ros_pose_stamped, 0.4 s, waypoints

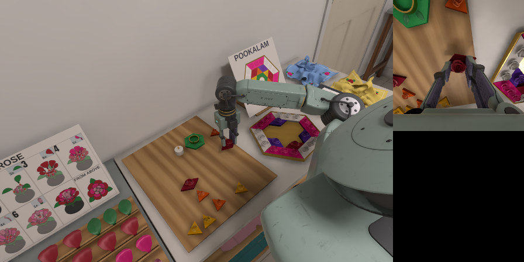R 647 -5 73, 0 0 -100, -1 -100 0, 31. Base. Camera 66 314 761, 69 -23 -68, -41 -90 -12
pose: {position: {x: 0.6470, y: -0.0047, z: 0.0729}, orientation: {x: 1.000, y: -0.006, z: 0.002, w: 0.002}}
gripper: {position: 0.0307}
base: {forward: 0.0000, left: 0.0000, turn_left: 0.000}

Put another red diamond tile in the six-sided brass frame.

pose: {position: {x: 0.6529, y: -0.1534, z: 0.0879}, orientation: {x: 0.987, y: 0.161, z: 0.000, w: 0.002}}
gripper: {position: 0.0001}
